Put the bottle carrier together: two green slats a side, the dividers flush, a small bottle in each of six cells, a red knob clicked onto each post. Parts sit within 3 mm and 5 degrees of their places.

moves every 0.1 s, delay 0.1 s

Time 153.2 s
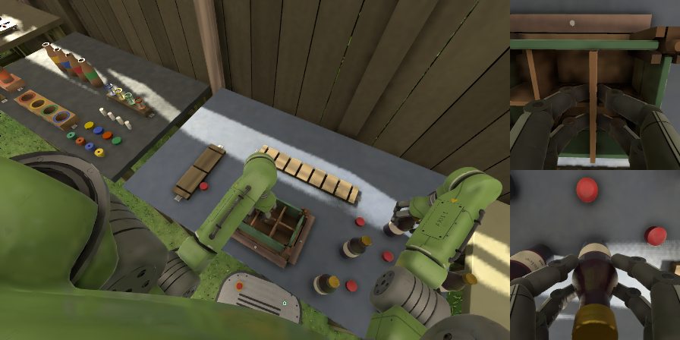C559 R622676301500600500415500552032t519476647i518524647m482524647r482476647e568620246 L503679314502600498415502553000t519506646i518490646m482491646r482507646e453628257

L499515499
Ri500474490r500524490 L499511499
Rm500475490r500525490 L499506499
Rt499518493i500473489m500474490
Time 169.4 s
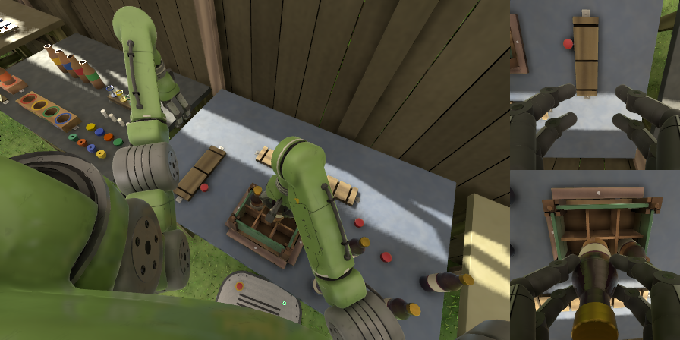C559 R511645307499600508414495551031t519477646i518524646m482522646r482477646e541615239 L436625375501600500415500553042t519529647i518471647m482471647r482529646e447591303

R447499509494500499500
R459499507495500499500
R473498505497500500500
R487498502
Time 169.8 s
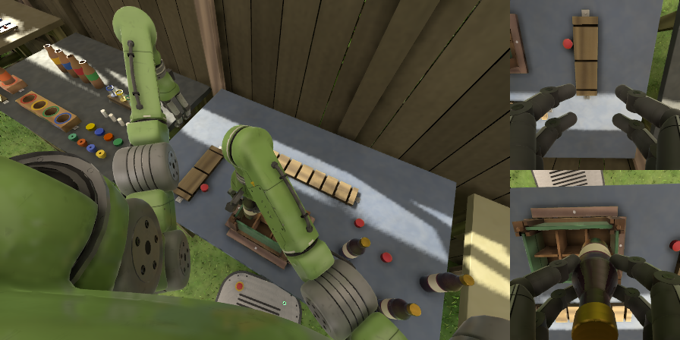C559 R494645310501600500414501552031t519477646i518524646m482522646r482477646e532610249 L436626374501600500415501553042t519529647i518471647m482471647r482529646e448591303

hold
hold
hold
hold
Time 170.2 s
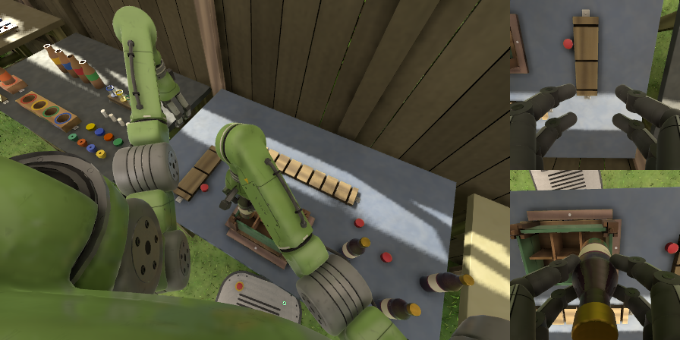C559 R493645311500600500414500551031t519477646i518524646m482522646r482477646e531610250 L436625374501600500415500553042t519529647i518471647m482471647r482529646e447591303

hold
R501505499
R501512499500500501500
R502522499
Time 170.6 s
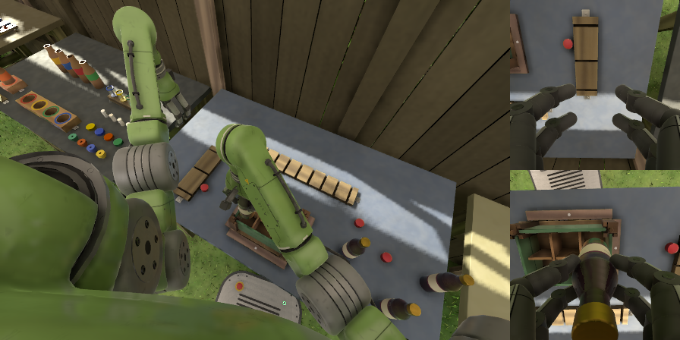C559 R493648311500600500414500551031t519477646i518524646m482522646r482477646e532613250 L436625374501600500415501553042t519529647i518471647m482471647r482529646e448591303

R502529499
R502537499
R501540499
R500538499
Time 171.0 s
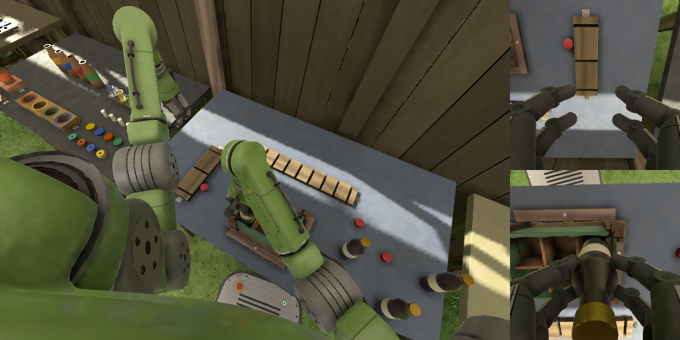C559 R493662311500600500414500552031t519477646i518524646m482522646r482477646e532624249 L436625374501600500415500553042t519529647i518471647m482471647r482529646e448591303

R500532498500500501500
R500522498
R501514498500500500500t499517493i501475490m501476490r501525490
R501506499t500506499i500491498m500491498r500509498
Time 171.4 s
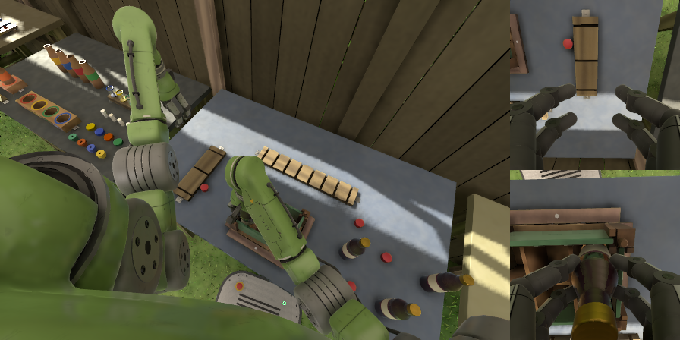C559 R493673311499600499414500552031t519477646i518524646m482522646r482477646e533630248 L436625374501600500415501553042t519529647i518471647m482471647r482529646e448591303

R501501499t500499500i500501500m500501500r500499500
Rt500499500i500501500m500501500r500499500
Rt500498500i500501500m500501500r500499500
Rt500498500i500502500m500501500r500499500
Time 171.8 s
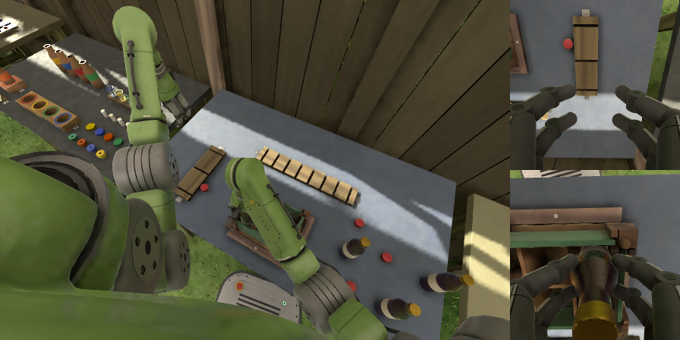C559 R493674311500600499414500552036t519474646i518526647m482525646r482475647e533631248 L436625374501600500415501553042t519529647i518471647m482471647r482529646e448591303

Rt500498500i500502500m500502500r500498500
Rt500498499i500502499m500503499r500498499
Rm500502499
Rt499500500i500501500m500501500
Rt499500501m500502501r500498501
Ri500501501r500498501
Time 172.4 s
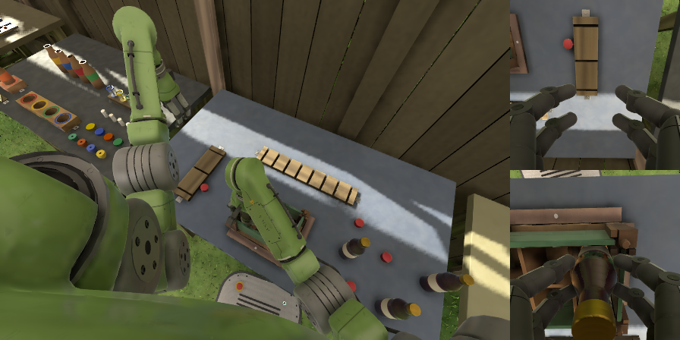C559 R493674311500600499414500552041t519472646i518529646m482528646r482471647e533631248 L436625375501600500415501553042t519529647i518471647m482471647r482529646e448591303

Rt500499500
Rt500499500
hold
Rm500501500
hold
R501500498
hold
hold
R501499499
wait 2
R501491499
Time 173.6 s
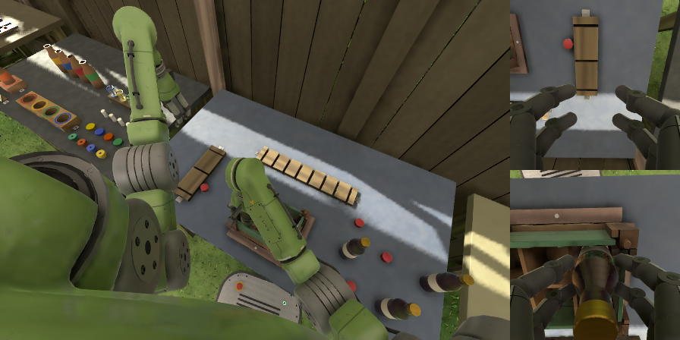C559 R493674311500600499414500552043t519471646i518529647m482529647r482471647e533631248 L436625375501600500415501553042t519529647i518471647m482471647r482529646e448591303

R501481498t500498500i500502500m500502500r500498500
R500468498
R500459498m500501500
R500449500
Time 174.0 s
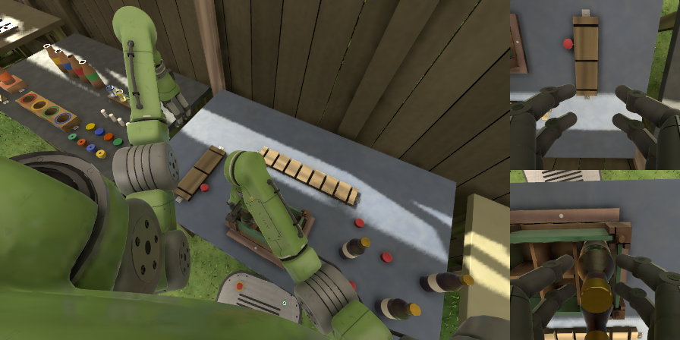C559 R493662311499600500414500552046t519469646i518531647m482531647r482469647e532625249 L436625374501600500415501553042t519529647i518471647m482471647r482529646e448591303

R504447500500501500500
R519456504500504500500
R536472509500506500500
R548488513500508500500
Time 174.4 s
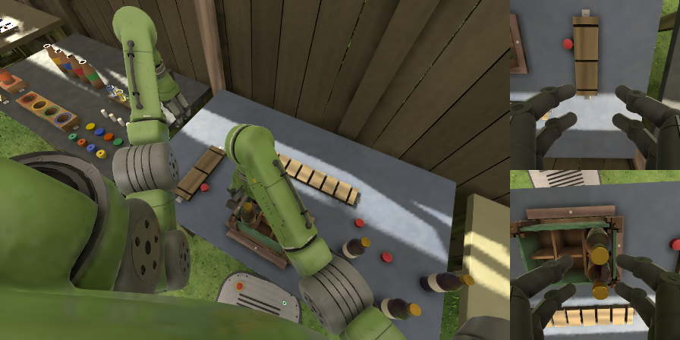C559 R500645313499600500417499555046t519469646i518531647m482531647r482469647e535611250 L436625375501600500415501553042t519529647i518471647m482471647r482529646e448591303

R553500515500510500500e516495500
R554506516500510499500e516500502
R555507516500510499500e514502504
R554507515500510499500e514503505
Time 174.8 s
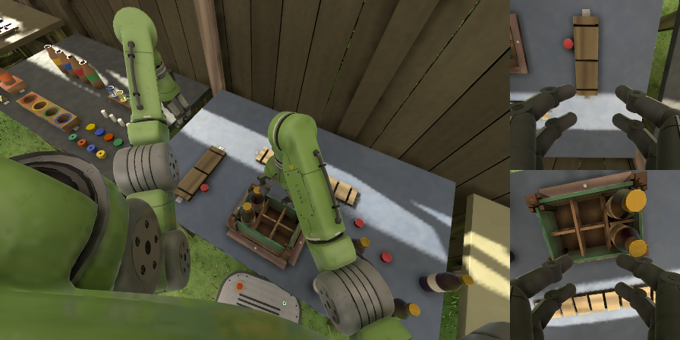C559 R522646320499600500425499566046t519469646i518531647m482531647r482469647e541610250 L436626375501600500415501553042t519529647i518471647m482471647r482529646e447591303

R555506515500510499500e514501506
R554506516501510499500e513501509
R555506516501510499500
R555506515501511499500
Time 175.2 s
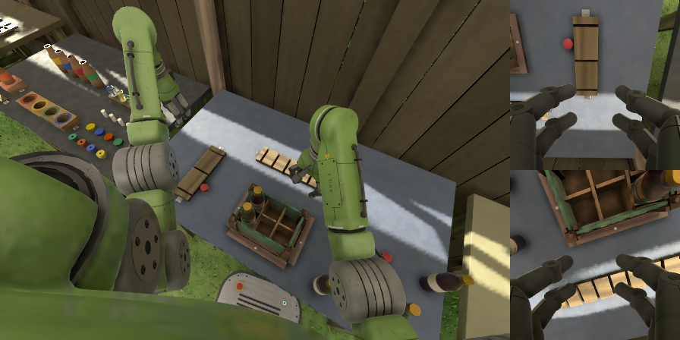C559 R545649326499600500436500576046t519469646i518531647m482531647r482469647e547611253 L436625374501600500415501553042t519529647i518471647m482471647r482529646e447591303

R555506515500511499500
R554506516500510499500e516497518
R553506516501509499500e518496518
R551505515501509499500e518497518
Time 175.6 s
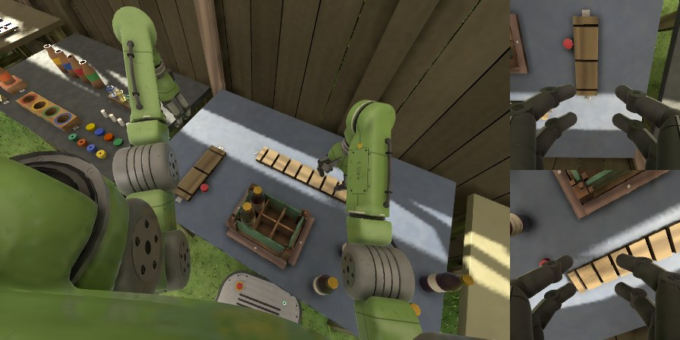C559 R567652332499600499447500585046t519469646i518531647m482531647r482469647e554610259 L436626374501600500415500553042t519529647i518471647m482471647r482529646e447591303

R547505513501509499500e518498517
R537503510501507500500e515498514
R526503507501505500500e511500511
R513501503e506501507 Le500499501
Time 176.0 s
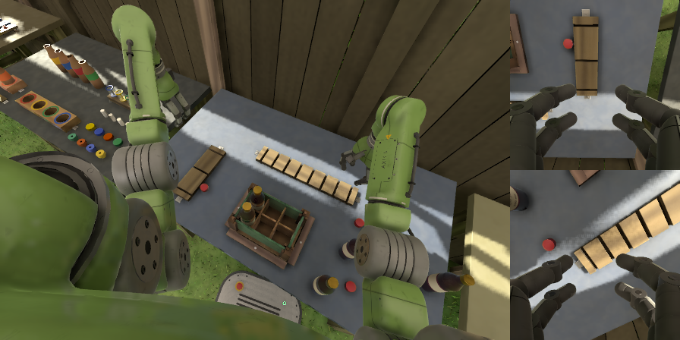C559 R582653336499600500456500590046t519469646i518531647m482531647r482469647e559608264 L436625374501600500415500553042t519529647i518471647m482471647r482529646e447590303

R504499500501501499500
hold
hold
R500499499
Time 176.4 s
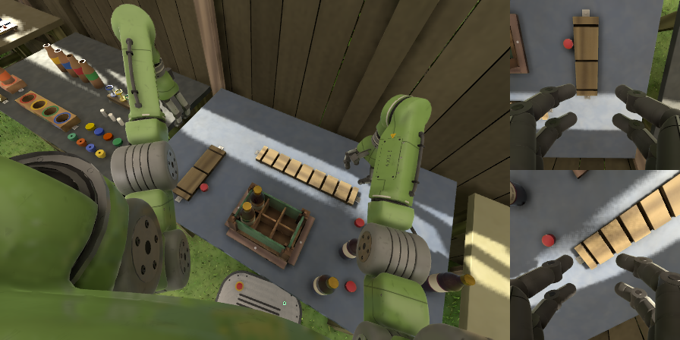C559 R584653337500600500457500590046t519469646i518531647m482531647r482469647e561609265 L436624374501600500415501553042t519529647i518471647m482471647r482529646e447589303

hold
B496501498
B486503490
B471507480
